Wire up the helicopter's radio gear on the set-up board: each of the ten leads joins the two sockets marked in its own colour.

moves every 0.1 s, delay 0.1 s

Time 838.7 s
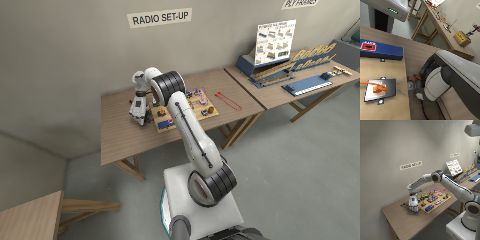C554 R439678379504600499479500402009t524545655i525589657m509562605r486557594l470555584e491567336

R500498493
R499499491
R498499490
R499499489
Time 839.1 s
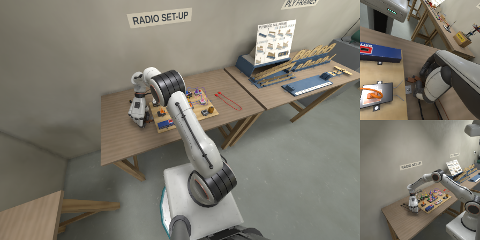C554 R439677376504600499479500402010t524545655i525589657m509562605r486557594l470555584e491566335

R499499488
R499499489
R499499493
R500499496
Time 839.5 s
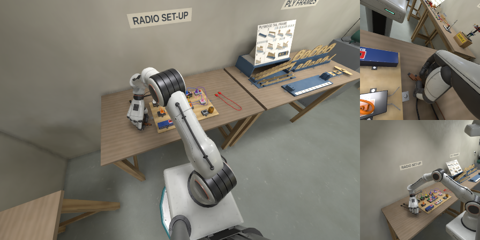C554 R438677371504600499479500402010t524544655i525589657m509562605r486557594l470555584e490563332

R501500500
R502501502
R502503502
R502503501
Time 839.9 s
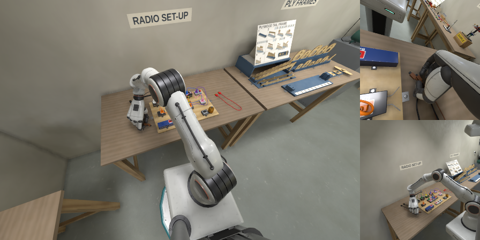C554 R438678372504600499479500402010t524544655i525589657m509562605r486557594l470555584e490564333

R501503501
Ri500499501
hold
hold
R501498500t500501500
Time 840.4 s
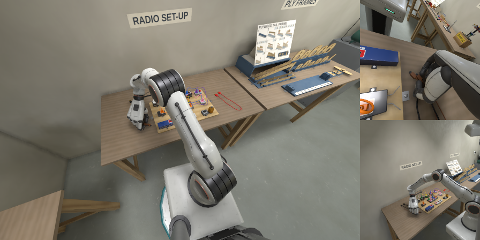C554 R438678372504600499479500402009t524545654i525588656m509562605r486557594l470555584e490564333

R500495499
R502492498
R504491497
R504494498i500500499
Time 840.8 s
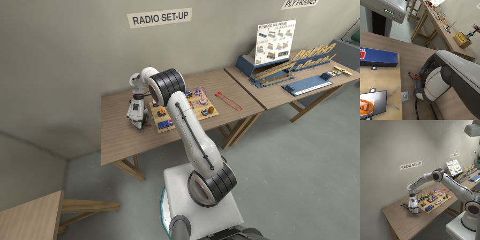C554 R438676372504600499479500402009t525545654i525588657m509562605r486557594l470555584e491563332

hold
R501499500
hold
hold
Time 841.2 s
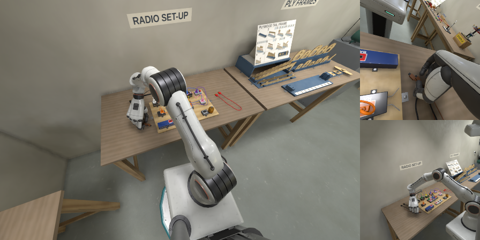C554 R438675372504600499479500402008t525545654i525588656m509562605r486557594l470555584e491562332

Rt500499500
R502499499
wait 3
R508489499500504500500
R514480498500508500500
R514482498500508501500
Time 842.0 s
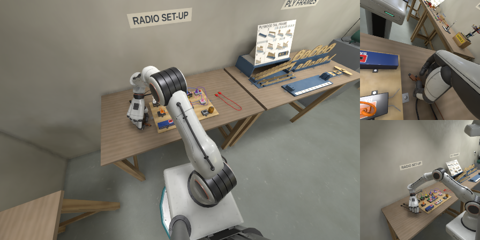C554 R441673371504600499475500403009t524545655i525588656m509562605r486557594l470555584e495558330

R509492498500507500500
R505500499500504500500
R504503499500502500500
R503504499
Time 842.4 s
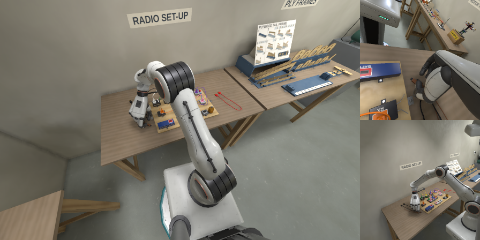C554 R444670371503600499467500406009t524545655i525588656m509562605r486557594l470555584e497556329

R502504499
hold
hold
hold
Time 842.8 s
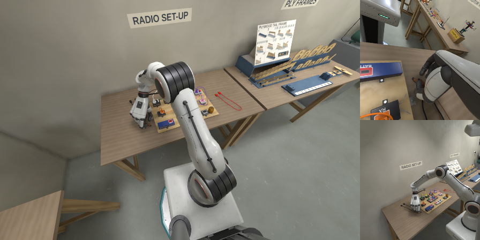C554 R444672371503600499466500406009t524545655i525588656m509562605r486557594l470555584e497556329

R501501499
R501502499
hold
hold
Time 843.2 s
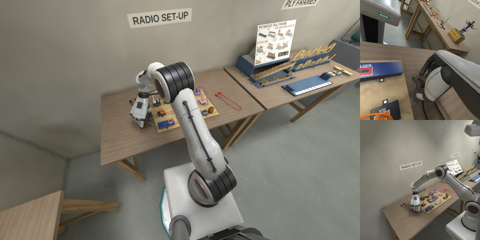C554 R444672371504600499466500406009t524545655i525588656m509562605r486557594l470555584e497556330

hold
R501501500
R501502500
hold
R501499499
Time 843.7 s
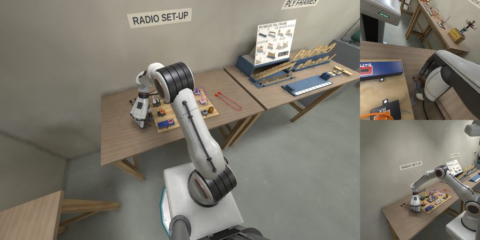C554 R444673371504600499466500406009t524545655i525588656m509562605r486557594l470555584e497557330

hold
hold
R501501499
R501502499
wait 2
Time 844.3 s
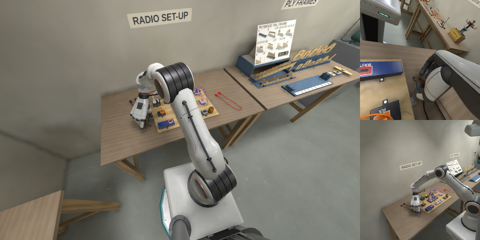C554 R444674371504600499466500406009t524545655i525588656m509562605r486557594l470555584e496557330

hold
R501498500
R501497499
hold
hold
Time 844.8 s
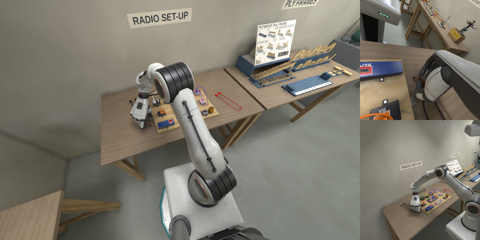C554 R444673371503600499466500406009t524545655i525588656m509562605r486557594l470555584e497557330

R501499500
hold
Rt500503500i500498500
Rt500505500i500495500
Rt500505500
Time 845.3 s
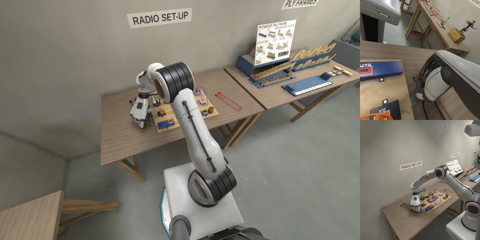C554 R444673371503600499466500406007t525546654i525587656m509562605r486557594l470555584e497557330

Ri501495500
Rt500502500i501495500
Rt500502500i501495500
Rt500503500i500495500
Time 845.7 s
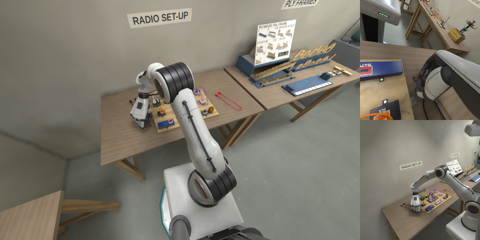C554 R444673371503600499466500406000t525551655i526580657m509562605r486557594l470555584e497557330

Rt500504500i500495500
Rt500504500i500495500
Rt500504500
Rt500504500
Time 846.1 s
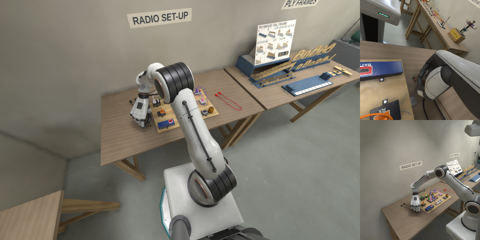C554 R444673371503600499466500406000t525555655i526575657m509562605r486557594l470555584e497557330

R501498499t500504500
R501496499t500501499i500498499r500500499
R501492499t500501498i501496498m500500497r500500497l500501497
R501487499t500502498m500499495r500500496
R501482500t500502499r500500496l501501496
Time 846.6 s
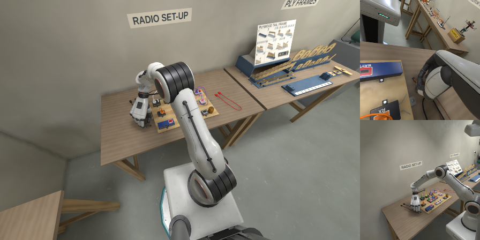C554 R444671371504600499466500406000t524556654i527574657m509562603r486557592l470556583e497555329

R501478500m500500496r500501496l501501497
R501478499m500501497l500501497
R501482499m500501497r500501497
R501489500
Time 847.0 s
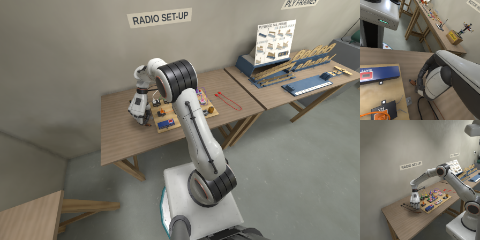C554 R444662371503600499466500406000t524556654i527574657m509562598r486558587l470557579e499552326

Ri500498499
hold
hold
Rt500501499i500499499
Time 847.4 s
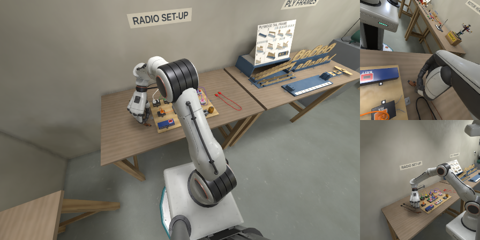C554 R444661371503600499466500406000t524556654i527574657m509563597r486558586l469557578e499552326

Rt500498500i500503500m499500502r500500502l501500501
Rt500493500i499510500m499499505r500500503l501498504
Rt500490500i498513500m500498506r499501505l500499506
Ri498511500m500499505r500500503l500499505
Rm500500503r500500503
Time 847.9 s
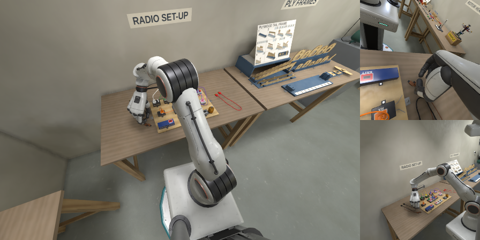C554 R444661371503600499466500406004t524548654i525585656m509561603r486558591l469556583e499552326

Ri500502500m500501502r500499502
Rr500499502
hold
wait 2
R501506499
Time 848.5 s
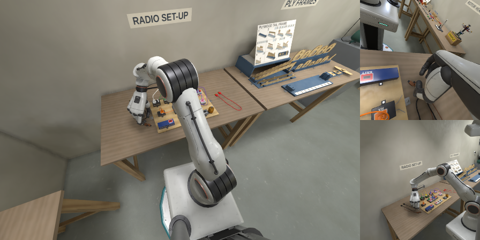C554 R444661371503600499466500406008t524545654i525589657m509562605r486557593l470555585e499552326

R502513499
R502520499
R502523500
R501526499
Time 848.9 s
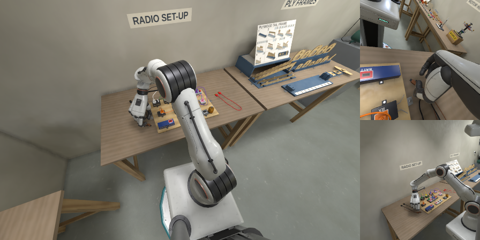C554 R444669371504600499466500406008t524545654i525589657m509562605r486557593l470555585e497555329

R501524499
R501520499
R501515500
R501508499
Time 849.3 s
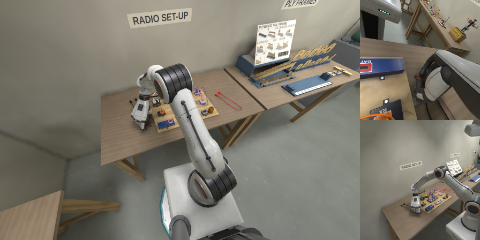C554 R444679371504600499466500406008t524546654i525588655m509562605r486557593l470555585e495559332

Ri499501501
Rt501503499i500499500m500500499r500500499l501500499
Rt501506498i501496499m500500495r500500496l501500496
Rt501509497i501492498
Rm500500495r500500496l501501496
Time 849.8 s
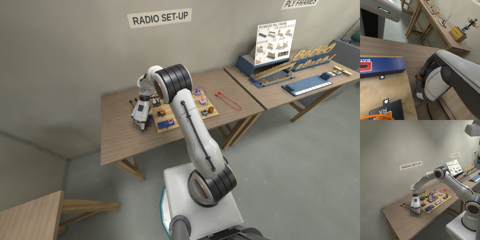C554 R444679371503600499466500406003t525550652i526586654m509562602r486557591l470555582e495559332

Rt500504500i500497500m500500496r500500496l501501496
R502498500i500497501m500500496r500501496
R502495500t500504499i500496500m500500496r500501496l500501497
R501491499t501505499i501495499m500500496r500501496l500501497
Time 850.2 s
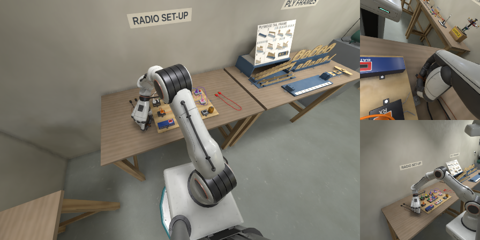C554 R444679371504600499466500406000t525552653i526584654m509562597r486557586l470556578e495559332

R501486499t501506498i501494498m500500496r499501496l500501497
R501480499m500500496r499501497l500501497
R501477499t501507498i501494498m500501497r499501497
R501478499m500502498r500502498l500501498
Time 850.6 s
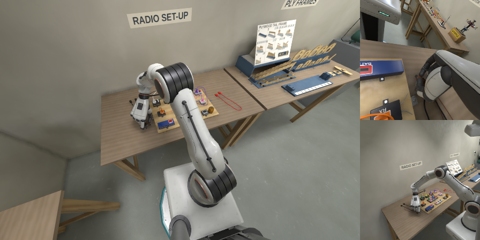C554 R444672371503600499466500406000t525552654i526583655m509562591r486558581l469558574e497555329

R501482500i501493497m500502498l500501499
R501489500t500508497r500502499
hold
hold
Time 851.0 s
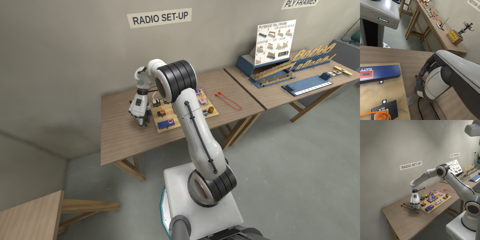C554 R444666371503600499466500406000t525552654i526582656m509564589r486560580l469559572e498554328

hold
R510494503499504499500
R518488506498509499500
R523485509497516498500
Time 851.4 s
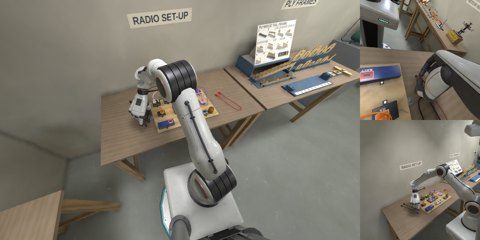C554 R446665371504600498464500407000t525553655i526583656m509564589r486561580l469559572e499554328

R523486511497523496500
R522489512496526496500
R521493513496525496500
R520497515496526496500
